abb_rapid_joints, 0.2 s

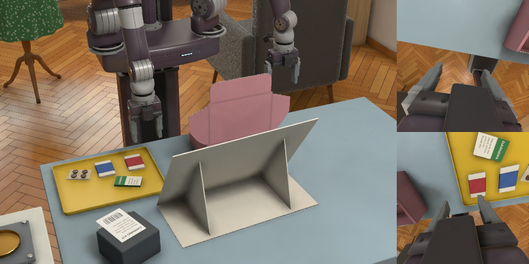R joints -4 29 29 101 1 21 4, 421 -161 96, 1 1 -100, -3 -100 -1, 68. L joints 35 10 41 107 0 21 -36, 309 364 129, 0 0 -100, 0 -100 0, 94. Torso joints 790. Base. Camera 1915 -528 1044, -80 29 -52, 35 94 -2
T_ROB_R: MoveAbsJ [-4.0,28.5,28.8,101.3,1.4,20.8,4.4], vmax, fine, tool0;
T_ROB_R: g_MoveTo 68.3;
T_ROB_L: MoveAbsJ [35.3,10.0,41.2,107.5,0.2,21.5,-35.5], vmax, fine, tool0;
T_ROB_L: g_MoveTo 94.0;
Set_torso [790.3];
Set_base [0.0,0.0,0.0];

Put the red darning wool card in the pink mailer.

T_ROB_R: MoveAbsJ [1.1,30.0,30.0,101.0,-0.1,18.5,0.7], vmax, fine, tool0;
T_ROB_L: MoveAbsJ [35.3,9.9,41.2,107.5,0.1,21.4,-35.4], vmax, fine, tool0;
